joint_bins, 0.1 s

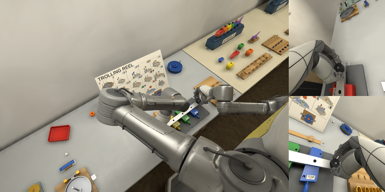R joints 2 32 -49 128 -13 -92 73, 436 -197 73, 0 1 -100, 95 -31 0, 25, tips 15 29 134, 26 70 135, 7 70 135, -11 47 60. L joints 77 31 -107 114 88 -89 -143, 432 141 72, 0 0 -100, 44 -90 0, 25, tips 15 -27 134, 26 -68 135, 7 -67 135, -11 -46 61. Torso joints 865. Base. Camera 157 421 952, 47 -35 -81, -60 -80 -1

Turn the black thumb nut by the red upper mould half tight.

128 127 128 128 128 127 128 63 128 127 129 129 129 128 128 128 128 128 128 128 128 128 128 128 128 128 128 60 128 128 128 127 127 128 128 128 128 128 128 128 128 128 128 128
